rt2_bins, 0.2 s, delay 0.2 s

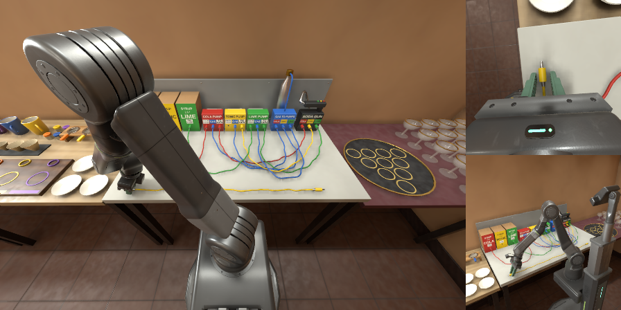R 278 443 15, 0 42 -91, 100 0 0, 27. Base. Head 0 46. Camera -89 1 600, 70 0 -72, 0 -100 0

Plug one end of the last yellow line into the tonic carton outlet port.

0 128 128 128 128 128 128 254 128 128 128 128 128
